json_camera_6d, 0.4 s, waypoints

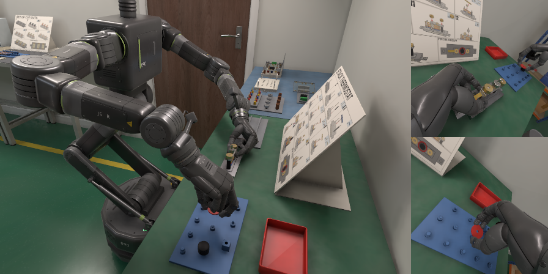R 20 157 586, -1 87 50, 95 17 -27, 25, tips 15 27 124, 24 67 126, 6 67 125, -10 41 60, -22 41 55. L 93 49 835, -55 75 -37, -78 -31 54, 6, tips 15 -32 124, 15 -61 125, 7 -44 66, -10 -42 58, -22 -41 53. Base. Camera 491, 1 -87 -50
{"right": {"position": [0.020, 0.157, 0.586], "rotation": [0.318, -0.470, 0.824, 0.948, 0.166, -0.271], "gripper": 0.025, "thumb": [0.015, 0.027, 0.124], "index": [0.024, 0.067, 0.126], "middle": [0.006, 0.067, 0.125], "ring": [-0.010, 0.041, 0.060], "little": [-0.022, 0.041, 0.055]}, "left": {"position": [0.093, 0.049, 0.835], "rotation": [-0.285, -0.586, -0.759, -0.784, -0.314, 0.536], "gripper": 0.006, "thumb": [0.015, -0.032, 0.124], "index": [0.015, -0.061, 0.125], "middle": [0.007, -0.044, 0.066], "ring": [-0.010, -0.042, 0.058], "little": [-0.022, -0.041, 0.053]}, "base": [0.000, 0.000, 0.000]}

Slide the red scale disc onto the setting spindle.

{"right": {"position": [0.043, 0.074, 0.647], "rotation": [0.317, -0.476, 0.820, 0.948, 0.161, -0.273], "gripper": 0.010, "thumb": [0.015, 0.032, 0.123], "index": [0.023, 0.064, 0.125], "middle": [0.006, 0.064, 0.125], "ring": [-0.010, 0.041, 0.060], "little": [-0.021, 0.040, 0.054]}, "left": {"position": [0.093, 0.049, 0.835], "rotation": [-0.284, -0.586, -0.759, -0.783, -0.315, 0.536], "gripper": 0.000, "thumb": [0.016, -0.038, 0.123], "index": [0.016, -0.057, 0.124], "middle": [0.007, -0.044, 0.066], "ring": [-0.010, -0.042, 0.058], "little": [-0.021, -0.041, 0.053]}, "base": [0.000, 0.000, 0.000]}
